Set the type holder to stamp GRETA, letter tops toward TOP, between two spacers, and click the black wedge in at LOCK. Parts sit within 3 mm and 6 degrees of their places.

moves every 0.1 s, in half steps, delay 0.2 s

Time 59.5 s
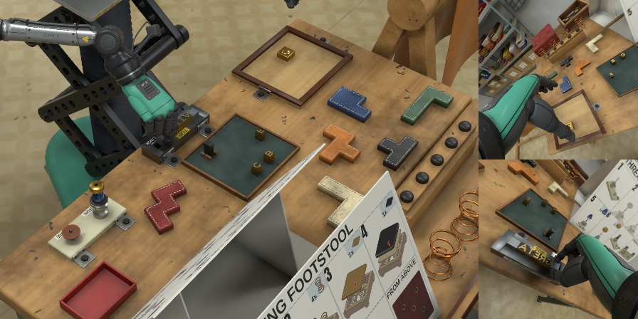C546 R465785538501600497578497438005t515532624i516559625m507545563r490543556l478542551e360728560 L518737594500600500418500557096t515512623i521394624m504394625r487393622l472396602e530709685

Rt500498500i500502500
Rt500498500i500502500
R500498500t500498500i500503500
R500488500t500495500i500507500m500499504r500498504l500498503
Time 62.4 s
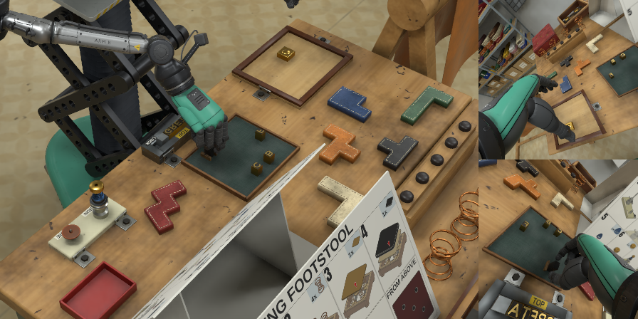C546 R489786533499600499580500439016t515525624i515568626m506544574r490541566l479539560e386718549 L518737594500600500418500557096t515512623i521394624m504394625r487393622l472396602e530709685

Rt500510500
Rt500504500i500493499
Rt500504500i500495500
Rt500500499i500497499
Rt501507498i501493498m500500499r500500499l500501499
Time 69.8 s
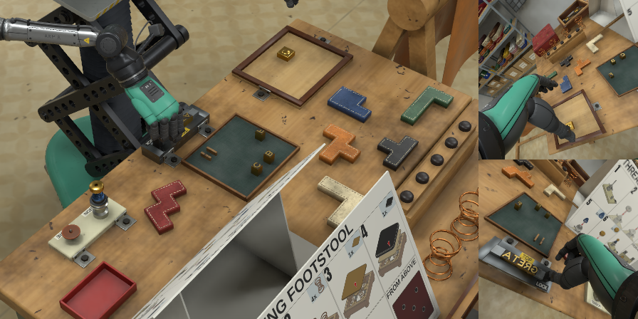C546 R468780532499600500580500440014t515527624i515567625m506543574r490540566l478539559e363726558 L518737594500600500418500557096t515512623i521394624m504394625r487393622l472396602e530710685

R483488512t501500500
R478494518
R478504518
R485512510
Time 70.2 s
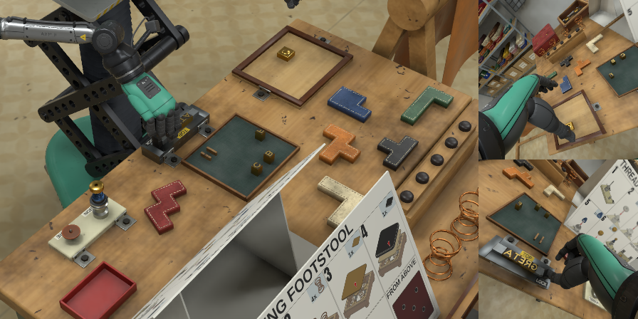C546 R464778534500600499580500440014t515526625i515567625m506543574r490540566l478539559e360728560 L518737594500600500418500557096t515512623i521394624m504394625r487393622l472396602e530710685

R493520504
R499524501
R501520501
R500510500
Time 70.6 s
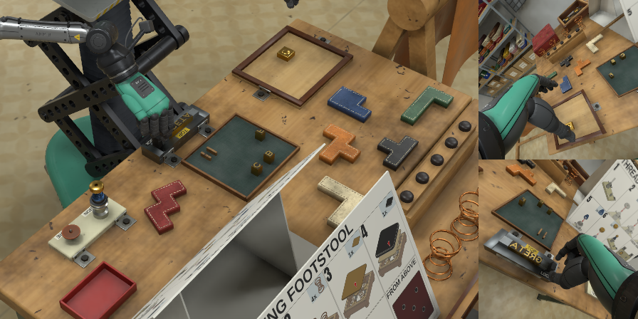C546 R463781535500600500580500440014t515526624i515567625m506543574r490540566l478539559e358729562 L518737594500600500418500557096t515512623i521394624m504394625r487393622l472396602e530710685

R500502500
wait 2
Rt500505500i500495500
hold
Rt500505500i500495500
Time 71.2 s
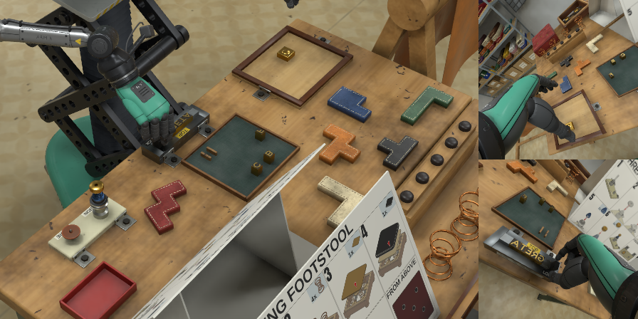C546 R463783535500600500580500440014t515526624i515567625m506543574r490540566l478539559e359728562 L518737594500600500418500557096t515512623i521394624m504394625r487393622l472396602e530710685

Rt500505500i501495500
Rt500501500i500498500
Rt500506498i501494498m500500498r500500499l501500499
Rt500507498i501493498m500500497r500500497l501501497
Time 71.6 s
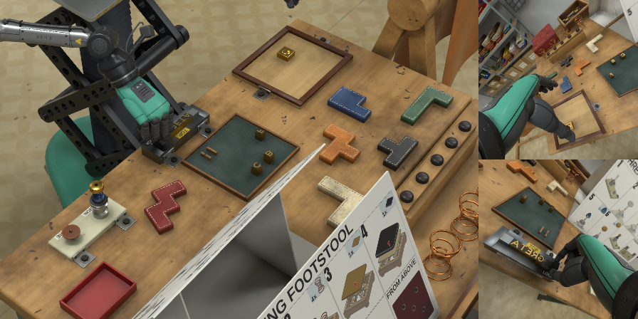C546 R463783535500600500580500440006t515532625i516562626m506543574r490540566l478539559e359728562 L518737594500600500418500557096t515512623i521394624m504394625r487393622l472396602e530710685

Rt500508498i501492498m500500497
Ri501493498m500500497r500500497
R500496500m500500497r500500497l500500498
R500494500m500500497l500500498
R500492500m500500497r500500497l500500498
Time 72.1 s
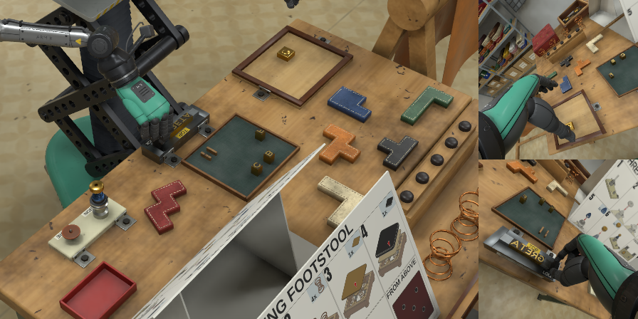C546 R463783535500600500580500440005t515533624i516560625m506543569r490540561l479540555e359728562 L518737594500600500418500557096t515512623i521394624m504394625r487393622l472396602e530710685

hold
Rm500500497r500501498l500501498
hold
hold
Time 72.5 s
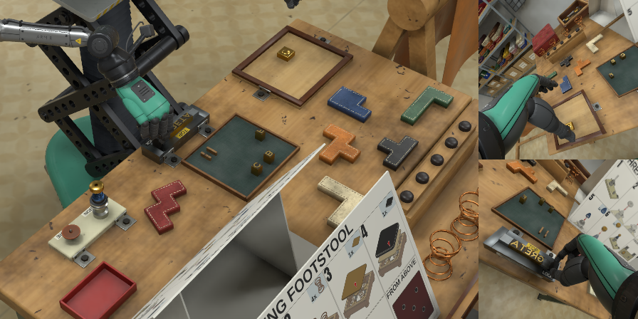C546 R463782535500600500580500440005t515532624i516560625m507544566r490541559l478540553e358728562 L518737594500600500418500557096t515512623i521394624m504394625r487393622l472396602e530710685

R500496500t500504499i500497499
R500498500t500499500i500499500m500500501r500499501l500499501
R499496501i500501500
R499492501t500499500i500502500
R499478501t500498500i500503500
R500464500t500497500i500503500e501506501
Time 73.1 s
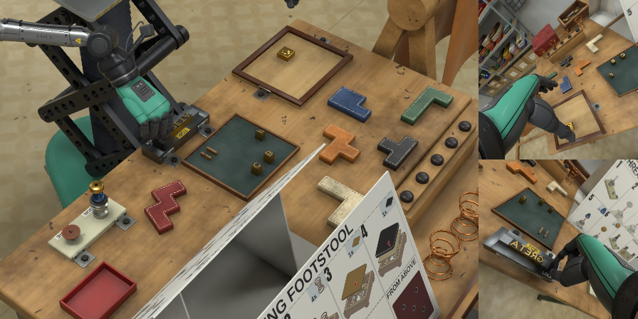C546 R463782535500600499580500440007t515531625i516562626m507544566r490540559l478540553e358728562 L518737594500600500418500557096t515512623i521394624m504394625r487393622l472396602e530710685

R501440501t500492500i500508500m500500502r500500502l501500502e504504498
R500422503t500488500i499513500r500501503l500500503e507498496
R499412501t500487500i499514500m500500502r500500504l500500503e508492494
R499416501m500500506r500501503l500500503
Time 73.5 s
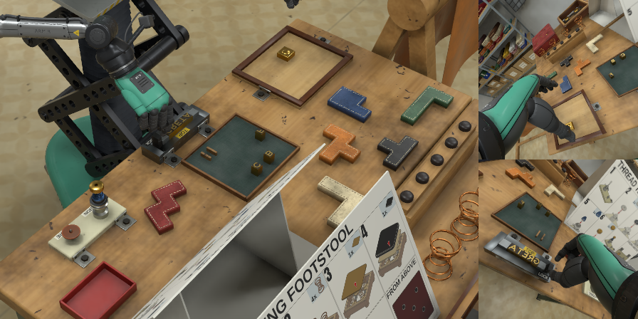C546 R463773535500600500580500440015t515526625i516567625m507543567r490540560l478540554e359729562 L518737594500600500418500557096t515512623i521394624m504394625r487393622l472396602e530709685

R501426499r500500502
R501444499r500500502
R500470500l500500501
Rr500500502
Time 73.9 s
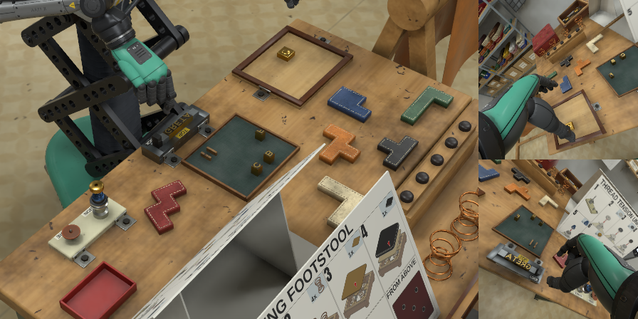C546 R463757535500600499580500440032t515515625i515579625m507543573r490541564l478540558e360727560 L518737594500600500418500557096t515512623i521394624m504394625r487393622l472396602e530710685

Rl501500501
hold
R500498500
hold
Rl500499501
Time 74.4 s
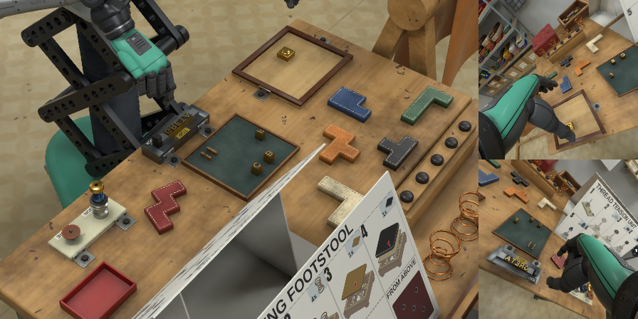C546 R463754535500600500580500440032t515514625i515579625m507543574r490540566l479540559e361726560 L518737594500600500418500557096t515512623i521394624m504394625r487393622l472396602e530710685

hold
hold
hold
hold
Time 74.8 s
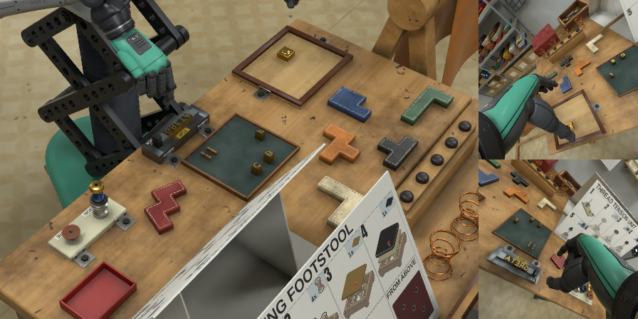C546 R463754535500600500580500440032t515514625i515579625m507543574r490540566l479539560e361726560 L518737594500600500418500557096t515512623i521394624m504394625r487393622l472396602e530710685

hold
hold
hold
hold
